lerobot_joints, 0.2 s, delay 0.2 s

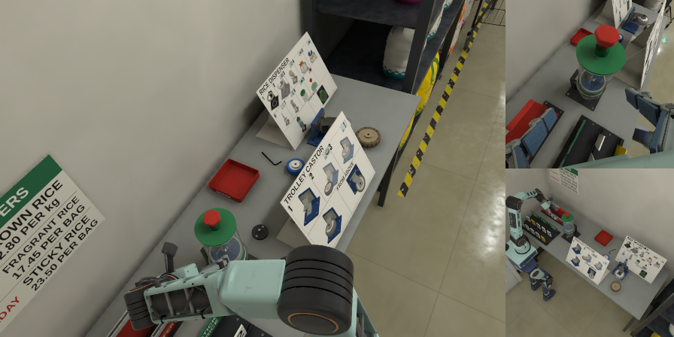R joints 5 11 25 115 -47 64 88, 472 -30 1163, 21 -55 -81, -72 -65 26, 135. Torso joints 440. Base. Camera 55 163 2046, 41 -47 -78, -84 -52 -13
{"j1.pos": 4.9, "j2.pos": 11.3, "j3.pos": 25.3, "j4.pos": 114.8, "j5.pos": -46.8, "j6.pos": 63.9, "j7.pos": 88.5, "grip.pos": 98, "t1.pos": 440.1, "forward.pos": 0.0, "left.pos": 0.0, "turn_left.pos": 0.0}

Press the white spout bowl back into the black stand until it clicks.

{"j1.pos": -1.2, "j2.pos": 19.6, "j3.pos": 24.4, "j4.pos": 122.7, "j5.pos": -64.8, "j6.pos": 65.4, "j7.pos": 125.0, "grip.pos": 98, "t1.pos": 439.4, "forward.pos": 0.0, "left.pos": 0.0, "turn_left.pos": 0.0}
